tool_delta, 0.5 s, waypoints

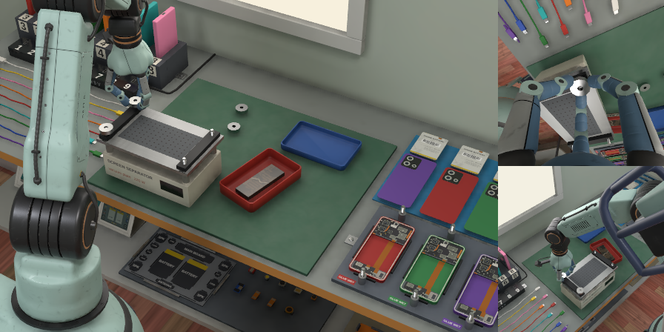R -265 1080 1442, 0 100 1, 99 0 12, 23, tips 0 -20 146, 16 9 146, -17 10 146. Base. Camera 1222, -1 66 75, 100 2 0

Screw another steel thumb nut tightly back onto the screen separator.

R500499500500500626485t500512495i486492492m514488491
